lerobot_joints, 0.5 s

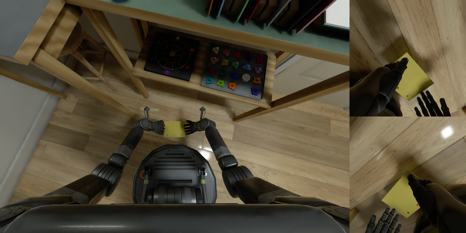R joints 22 4 -15 63 46 -57 79, 385 -34 204, 1 95 -30, 0 -30 -95, 27, tips 55 104 74, 27 140 101, 4 152 103, -17 145 97, -40 122 85. L joints 23 8 -22 63 51 -54 83, 385 34 205, 0 -95 -30, 0 -30 95, 29, tips 56 -104 74, 26 -141 100, 4 -154 102, -18 -145 97, -40 -123 85. Torso joints 34. Base. Head 0 52. Camera 277 0 1026, 21 0 -98, 0 -100 0
{"right_j1.pos": 21.7, "right_j2.pos": 4.4, "right_j3.pos": -14.5, "right_j4.pos": 63.5, "right_j5.pos": 46.4, "right_j6.pos": -56.7, "right_j7.pos": 79.3, "right_grip.pos": 29, "right_thumb_x.pos": 55.3, "right_thumb_y.pos": 103.7, "right_thumb_z.pos": 74.5, "right_index_x.pos": 26.5, "right_index_y.pos": 140.1, "right_index_z.pos": 101.2, "right_middle_x.pos": 4.4, "right_middle_y.pos": 152.2, "right_middle_z.pos": 102.6, "right_ring_x.pos": -17.5, "right_ring_y.pos": 145.0, "right_ring_z.pos": 97.3, "right_little_x.pos": -39.8, "right_little_y.pos": 122.4, "right_little_z.pos": 85.3, "left_j1.pos": 23.3, "left_j2.pos": 8.3, "left_j3.pos": -21.9, "left_j4.pos": 63.4, "left_j5.pos": 51.1, "left_j6.pos": -53.9, "left_j7.pos": 82.7, "left_grip.pos": 30, "left_thumb_x.pos": 55.6, "left_thumb_y.pos": -103.8, "left_thumb_z.pos": 74.4, "left_index_x.pos": 26.4, "left_index_y.pos": -141.4, "left_index_z.pos": 99.7, "left_middle_x.pos": 4.4, "left_middle_y.pos": -153.7, "left_middle_z.pos": 101.8, "left_ring_x.pos": -17.8, "left_ring_y.pos": -144.8, "left_ring_z.pos": 97.0, "left_little_x.pos": -39.9, "left_little_y.pos": -122.5, "left_little_z.pos": 84.7, "t1.pos": 34.3, "forward.pos": 0.0, "left.pos": 0.0, "turn_left.pos": 0.0, "pan.pos": -0.1, "tilt.pos": 51.5}

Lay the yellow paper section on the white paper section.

{"right_j1.pos": 18.7, "right_j2.pos": 12.2, "right_j3.pos": -22.7, "right_j4.pos": 80.1, "right_j5.pos": 50.0, "right_j6.pos": -59.8, "right_j7.pos": 92.7, "right_grip.pos": 14, "right_thumb_x.pos": 55.3, "right_thumb_y.pos": 103.7, "right_thumb_z.pos": 74.5, "right_index_x.pos": 27.1, "right_index_y.pos": 143.5, "right_index_z.pos": 96.8, "right_middle_x.pos": 4.7, "right_middle_y.pos": 140.3, "right_middle_z.pos": 114.7, "right_ring_x.pos": -18.2, "right_ring_y.pos": 145.0, "right_ring_z.pos": 97.3, "right_little_x.pos": -39.8, "right_little_y.pos": 122.4, "right_little_z.pos": 85.4, "left_j1.pos": 20.1, "left_j2.pos": 14.4, "left_j3.pos": -26.0, "left_j4.pos": 79.7, "left_j5.pos": 52.7, "left_j6.pos": -58.3, "left_j7.pos": 93.7, "left_grip.pos": 14, "left_thumb_x.pos": 55.6, "left_thumb_y.pos": -103.9, "left_thumb_z.pos": 74.4, "left_index_x.pos": 26.7, "left_index_y.pos": -144.1, "left_index_z.pos": 95.8, "left_middle_x.pos": 4.4, "left_middle_y.pos": -140.1, "left_middle_z.pos": 114.8, "left_ring_x.pos": -17.9, "left_ring_y.pos": -144.9, "left_ring_z.pos": 96.9, "left_little_x.pos": -39.9, "left_little_y.pos": -122.5, "left_little_z.pos": 84.7, "t1.pos": 34.3, "forward.pos": 0.0, "left.pos": 0.0, "turn_left.pos": 0.0, "pan.pos": -0.1, "tilt.pos": 51.5}
